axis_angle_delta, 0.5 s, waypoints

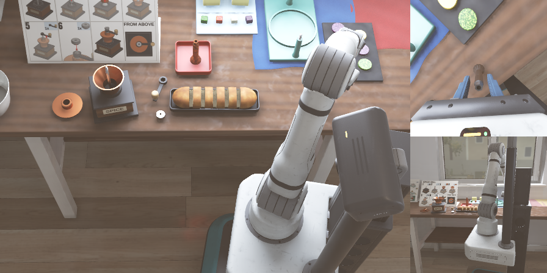R -58 -396 74, 1 1 -100, -87 49 0, 40. Base. Camera 185 652 1533, 6 -49 -87, -99 -16 2

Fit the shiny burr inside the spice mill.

rotation: 0.86 0.34 0.39 0.4; gripper: 0.0
base: -0.1 0.0 0.1
